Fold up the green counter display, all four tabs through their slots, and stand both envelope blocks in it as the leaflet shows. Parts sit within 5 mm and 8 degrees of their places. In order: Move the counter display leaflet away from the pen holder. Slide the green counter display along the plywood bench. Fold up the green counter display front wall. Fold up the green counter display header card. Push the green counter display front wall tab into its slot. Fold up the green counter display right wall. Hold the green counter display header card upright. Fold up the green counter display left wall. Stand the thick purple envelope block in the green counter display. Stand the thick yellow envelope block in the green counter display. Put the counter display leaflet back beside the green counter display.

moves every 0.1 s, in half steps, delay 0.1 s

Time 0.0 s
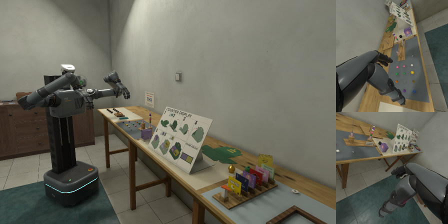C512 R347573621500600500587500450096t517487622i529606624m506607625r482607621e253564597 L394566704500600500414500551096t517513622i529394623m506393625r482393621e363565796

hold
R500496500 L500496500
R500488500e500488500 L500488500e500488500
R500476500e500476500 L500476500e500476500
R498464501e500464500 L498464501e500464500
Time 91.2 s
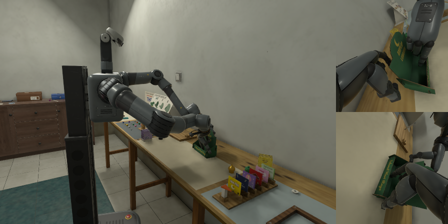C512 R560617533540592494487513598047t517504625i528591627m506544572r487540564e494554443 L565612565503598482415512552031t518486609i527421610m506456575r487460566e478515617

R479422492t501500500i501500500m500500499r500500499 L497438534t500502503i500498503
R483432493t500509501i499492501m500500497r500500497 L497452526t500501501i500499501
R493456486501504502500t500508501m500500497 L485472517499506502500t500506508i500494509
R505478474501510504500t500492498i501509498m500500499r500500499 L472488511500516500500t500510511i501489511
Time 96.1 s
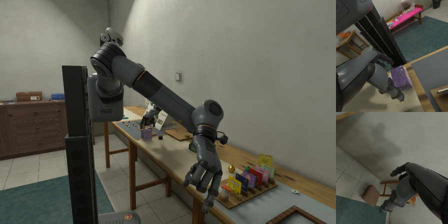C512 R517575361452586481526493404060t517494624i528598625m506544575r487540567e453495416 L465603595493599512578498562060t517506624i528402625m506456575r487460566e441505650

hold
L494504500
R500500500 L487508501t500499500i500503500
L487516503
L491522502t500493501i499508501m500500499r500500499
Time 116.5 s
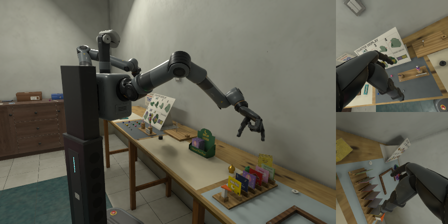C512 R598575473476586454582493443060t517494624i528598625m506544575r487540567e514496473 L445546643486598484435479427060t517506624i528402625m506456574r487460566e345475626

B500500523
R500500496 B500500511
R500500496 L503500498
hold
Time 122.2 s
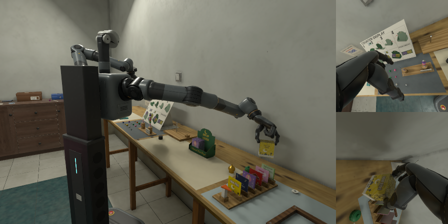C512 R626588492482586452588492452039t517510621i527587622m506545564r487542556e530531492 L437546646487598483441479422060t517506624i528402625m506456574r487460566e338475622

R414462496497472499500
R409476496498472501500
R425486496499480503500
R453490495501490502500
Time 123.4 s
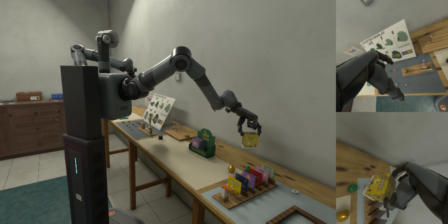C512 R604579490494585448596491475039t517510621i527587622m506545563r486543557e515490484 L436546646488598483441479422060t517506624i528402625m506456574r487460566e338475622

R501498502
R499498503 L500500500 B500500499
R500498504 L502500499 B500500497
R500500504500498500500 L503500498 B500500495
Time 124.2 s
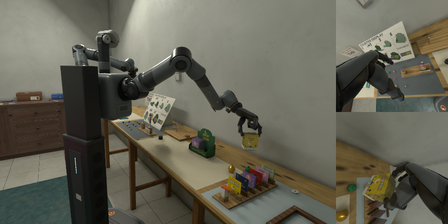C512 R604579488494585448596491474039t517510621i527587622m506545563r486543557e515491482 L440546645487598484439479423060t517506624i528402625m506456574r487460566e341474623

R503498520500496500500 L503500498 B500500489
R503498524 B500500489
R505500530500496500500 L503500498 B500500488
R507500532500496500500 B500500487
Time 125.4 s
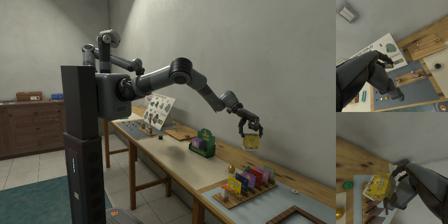C512 R603579483493585448596491472039t517510621i527587622m506545563r486543557e514504466 L456546638485598486429479433060t517506624i528402625m506456574r487460566e356473630

R509500552500492500500 L502500499 B500500479
R511498556500492500500 L502500499 B500500478
R511500557500492500500 B500500478
R513500559500492500500 L501500499 B500500477
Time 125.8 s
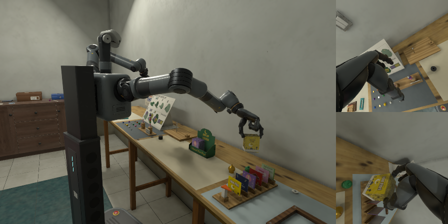C512 R603579482492585448595491472039t517510621i527587622m506545563r486543557e513514459 L464546634484598487424479438060t517506624i528402625m506456574r487460566e363473633

R513500560500490500500 B500500477
R511500562500490500500 B500500476
R511498564499490499500 L500500500500502500500 B500500476
R513498565499492499500 L501500499 B500500475
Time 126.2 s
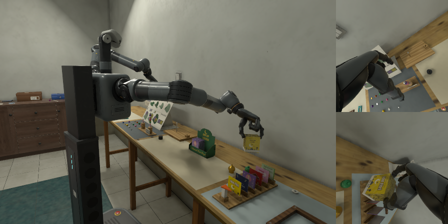C512 R603579481492585448595492471039t517510621i527587622m506545563r486543557e513525455 L472546629483598488420479444060t517506624i528402625m506456574r487460566e371473636

R514500564500492500500 B500500475
R514500566500490500500 B500500475
R513500568500488500500 B500500475
R513498570501490498500 B500500475
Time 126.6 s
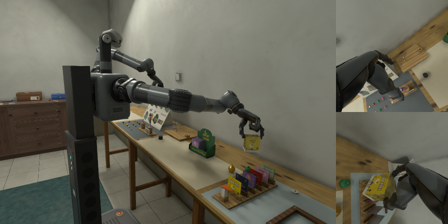C512 R603579480492585448595491471039t517510621i527587622m506545563r486543557e512533454 L479546624482598490416479451060t517506624i528402625m506456574r487460566e380473638

R513500568501490498500 B500500475
R514500568500490500500 B500500475
R515500568500490500500 B500500475
R515498569500490500500 B500500475
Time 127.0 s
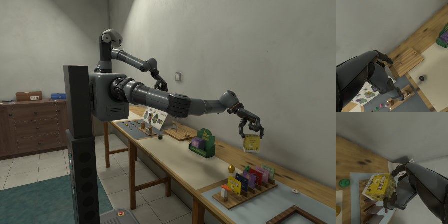C512 R602579480492585448595491471039t517510621i527587622m506545563r486543557e512539454 L486546618481598491412479457060t517506624i528402625m506456574r487460566e388473639

R512500568500490500500 B500500475
R512498567501490498500 B500500476
R513498567501490498500 B500500476
R514498566500490500500 L499500502 B500500477
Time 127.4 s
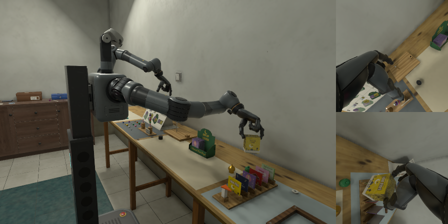C512 R602579480492585448595491471039t517510621i527587622m506545563r486543557e511542455 L493546611480598493409479464060t517506624i528402625m506456574r487460566e397473640

R514500565500490500500 B500500477
R513500564501490498500 L498500504 B500500478
R513498563501490498500 B500500478
R512498562500490500500 B500500478
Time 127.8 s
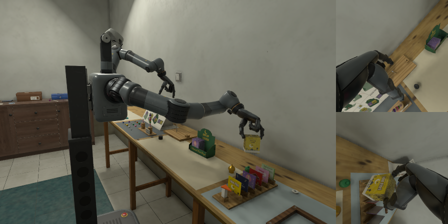C512 R603579480492585448595491471039t517510621i527587622m506545563r486543557e510544457 L498546605480598494407479470060t517506624i528402625m506456574r487460566e404473641

R512500559500492500500 L497500501500498500500 B500500479
R513500559500492500500 L497500501 B500500480
R513500560500492500500 L497498503 B500500481
R511498557500492500500e514494534 B500500481
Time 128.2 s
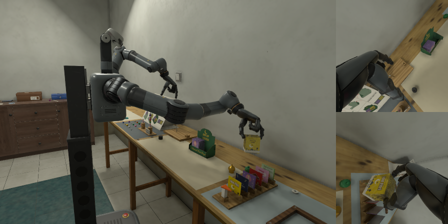C512 R603579481492585448595491471039t517510621i527587622m506545563r486543557e509545459 L503546599480598495405479475060t517506624i528402625m506456574r487460566e411473640

R510498551500492500500 L497500503 B500500483
R511498549501492498500 L497500503 B500500484
R509500550501492498500 L497500503500498500500 B500500485
R509498546500494500500 L499500504 B500500485
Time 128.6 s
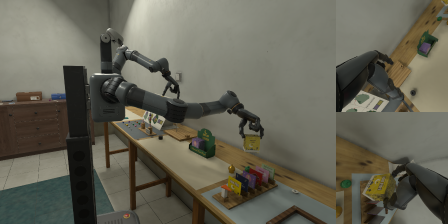C512 R603579482493585448595491472039t517510621i527587622m506545563r486543557e509545461 L506546594479598496404479480060t517506624i528402625m506456574r487460566e416474640

R508498543500494500500 B500500486
R508498540500494500500 L497500503 B500500487
R507500538500494500500 L497500503 B500500488
R506498533501494498500 L497498503 B500500490
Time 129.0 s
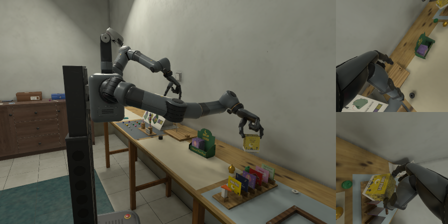C512 R603579483493585448596491472039t517510621i527587622m506545563r486543557e508545463 L508546591479598497404479484060t517506624i528402625m506456574r487460566e421474640

R507500533t503512498 L496500505500498500500 B500500491
R506498531500496500500 L496500505 B500500492
R504498528500496500500 L497500503 B500500493
R504498522500496500500 L497500503 B500500494
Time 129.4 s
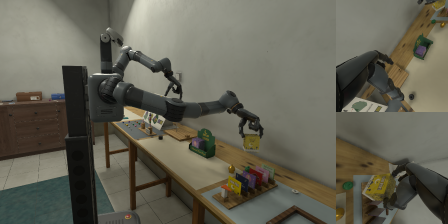C512 R603579484493585448596491473040t518510621i527587622m506545563r486543557e507544465 L510546589479598497403479486060t517506624i528402625m506456574r487460566e423474640

R503500519 L497500503500498500500 B500500495
R502498515500498500500 L497498503
R503498513500498500500 L497498505 B500500498
R501498513 L495500505
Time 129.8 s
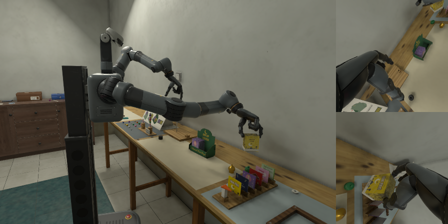C512 R604579485493585448596491473040t518510621i527587622m506545563r486543557e507544467 L510546588479598497403479486060t517506624i528402625m506456574r487460566e424475640

R499498510500498500500 L497500503500498500500
R500498506 L497500503
R501500502
hold
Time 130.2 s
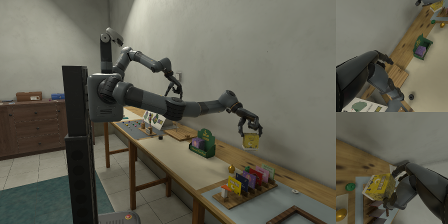C512 R604579487494585447596491474040t518510621i527587622m506545563r486543557e507544468 L510546589479598497403479486060t517506624i528402625m506456574r487460566e424475641

hold
R491498502500492500500t500512498
R481498503500480500500
R466496504500468500500
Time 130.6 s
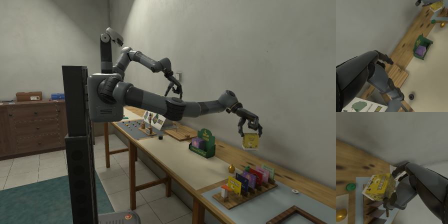C512 R604579488495585447597491477040t518510621i527587622m506545563r486543557e507544467 L510546589479598497403479486060t517506624i528402625m506456574r487460566e423475641

R453496506499456502500
R446496509499448502500
R444496508499446502500
R442496508499444502500e451488411
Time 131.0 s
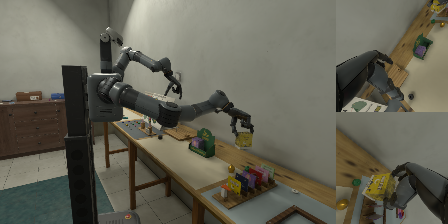C512 R595578489511585448599492507039t517510621i527587622m506545563r486543557e500547449 L510546589479598497403479485060t517506624i528402625m506456574r487460566e423475641

R444496508501444502500
R444496508501446502500
R444496508499446502500
R444496508499444502500
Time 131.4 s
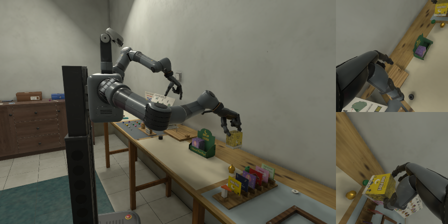C512 R584578491530585456588492547039t517510621i527587622m506545563r486543557e489544432 L510546589479598497403479485060t517506624i528402625m506456574r487460566e423476641

R446496509501444502500
R447498513501446502500
R452500518501446502500
R458502533501444502500
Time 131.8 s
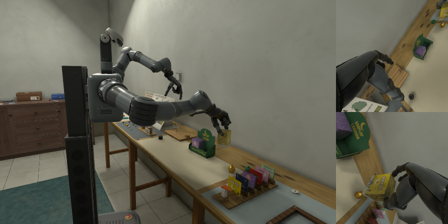C512 R573577494545585471562494578039t517510621i527587622m506545563r486543557e478536420 L510546589479598497403479485060t517506624i528402625m506456574r487460566e423476641

R464504544499444502500
R467506553500444500500
R470508558502446501500
R472510559501446502500
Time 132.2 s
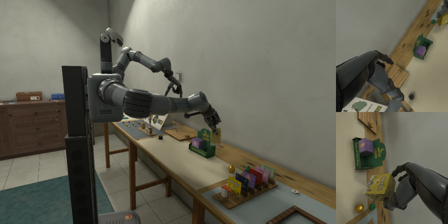C512 R564578503552585491525494597039t517510621i527587622m506545563r486543557e475529417 L510546589479598497403479485060t517506624i528402625m506456574r487460566e423476641

R473508557499444502500
R472508559500444500500
R472508559502444501500e533518525
R477508558502448501500t503513498
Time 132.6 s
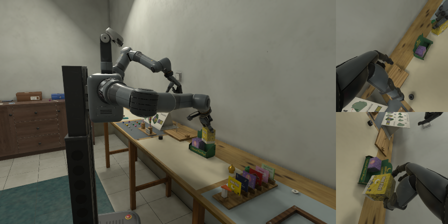C512 R558581516551585513484495599039t517510621i527587622m506545563r486543557e481530421 L510546589479598497403479485060t517506624i528402625m506456574r487460566e423476641

R483510556500452500500
R501518550500466500500
R518524540500482500500
R521522528499492502500
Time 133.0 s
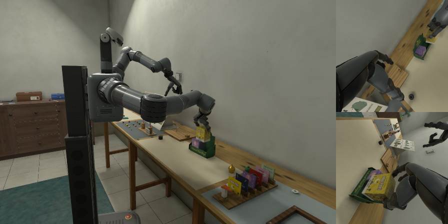C512 R555584529544585530452494587040t518510621i527587622m506545563r486543557e489537429 L510546589479598497403479485060t517506624i528402625m506456574r487460566e423475641

R518514517
R511508507
hold
R499498498
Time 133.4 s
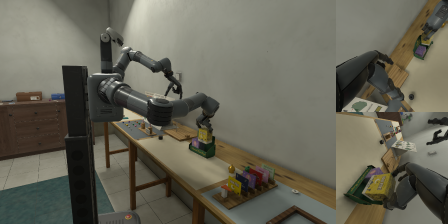C512 R558588533541586531448494585040t518510621i527587622m506545563r486543557e493541435 L510546589479598497403479485060t517506624i528402625m506456574r487460566e423475641

R498498499
hold
R501508502500502500500
R503518503
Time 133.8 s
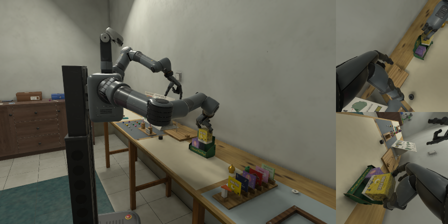C512 R558588533542585531449494586040t518510621i527587622m506545563r486543557e493541435 L510546589479598497403479485060t517506624i528402625m506456574r487460566e423475641

R506528508498502499500t500513498
R512534511498504499500
R513536514
R512534511e510512517
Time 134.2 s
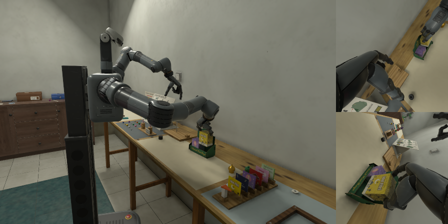C512 R560593535542586529450495587039t517510621i527587622m506545563r486543557e494543437 L510546589479598497403479485060t517506624i528402625m506456574r487460566e423475641

R505534505e505512512
R502534501500500500500e500512506
R496532499
R492526498
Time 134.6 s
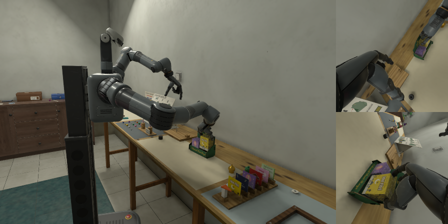C512 R561601536542586529451495587039t516510621i527587622m506545563r486543557e495546440 L510546589479598497403479485060t517506624i528402625m506456574r487460566e423475641

R494516498t503512498
R496508499
hold
hold
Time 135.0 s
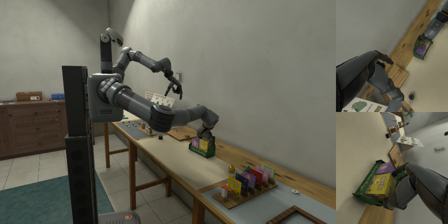C512 R560605536542586529451495587040t517510621i527587622m506545563r486543557e494548439 L510546589479598497403479485060t517506624i528402625m506456574r487460566e423476641

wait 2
Rt501510499i499486499
R499494498t500503500i499495500
R497492497t500500501i500500501
R497492497t500500501
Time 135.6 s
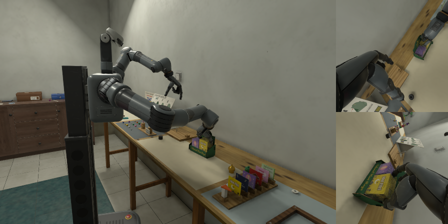C512 R560605536542586529451495587041t517509621i527587622m506545563r486543557e494548439 L510546589479598497403479485060t517506624i528402625m506456574r487460566e423476641

R496490499i500501502
R494482498i500499500
R493466496t500493502i501506502m500499505r500499504
R488448491t500487502i501509502m500500506r500498506
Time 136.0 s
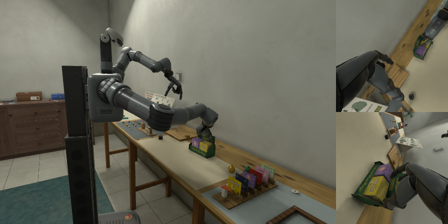C512 R559602535542586529451495587041t517509622i527588623m506545564r486543557e494547438 L510546589479598497403479485060t517506624i528402625m506456574r487460566e423476641

R479430486t500488501i501508501m500500506r500498507
R474420483m500500506r500499505
R479436486i500501500m500500505r500500504e490462477
R486460490t500498499m500500504
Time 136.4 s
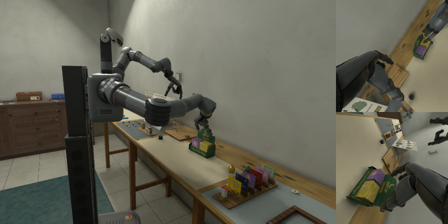C512 R555586532543585529451495587058t517496624i528597625m506544572r487540565e491540432 L510546589479598497403479485060t517506624i528402625m506456574r487460566e423476641

R495482497m500500502
hold
R500500500
hold
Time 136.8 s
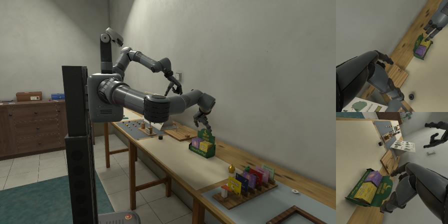C512 R554583532542586529451495587060t517494623i528598625m506544575r487541566e490537431 L510546589479598497403479485060t517506624i528402625m506456574r487460566e423476641

hold
Lt500501500i500499500m500500505r500500501
Lt500503499i500496500m500497521r500502513
Lt500505498i501494499m500476541r500489538
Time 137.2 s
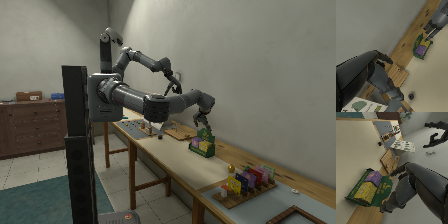C512 R554583531542586529451495587060t517494623i528598625m506544575r487541566e490537430 L509546589479598497403479485061t517506624i528401625m506456578r487460567e423476641

Lt500506498i501494499m500445543r497454552
Lm500448527r495436539
Lm500463508r495446515
Lm500482500r498476500
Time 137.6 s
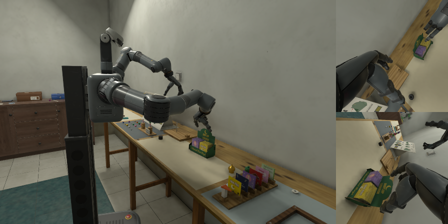C512 R554583531542586529451495587060t517494623i528598625m506544575r487541566e490537430 L510546589479598497403479485095t517512622i529395624m506405625r484410623e423476641

Lr499490498
hold
hold
hold
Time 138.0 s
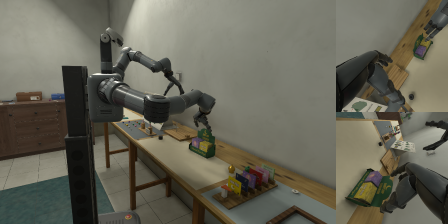C512 R554583531542586529451495587060t517494623i528598625m506544575r487541566e490537430 L510546589479598497403479485096t517513622i529394623m506393625r482393621e423476641

hold
R493496488 L500500515500498500500t500490502i499508502m500504500r500505500
R487490470 L500502533499496502500t500484502i499514502m500510500r501510500
R479484447500502500500 L497502557499496504500t500483501i499515501m500511500r501512500
R476482427500504500500 L496502578499494504500t500488500i499511500m500511500r501512500e471540532
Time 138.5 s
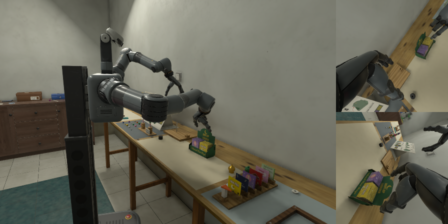C512 R552582527543586529451495587060t517494623i528598625m506544575r487541566e488535428 L510546593478598497404478484082t517501624i528405625m506400625r483401621e422477642

R489482416500512500500 L498502595499490504500t500489500i499509500m500511500r501512500
R506482413499522502500 L499502605498490506500t500492500i499510500m500512500r501512500
R521484412499528502500 L501504608498490506500t500491500i499510500m500512500r501512500
R530486411500532500500 L501504608498490506500t500495500i500503500m500511500r500505500
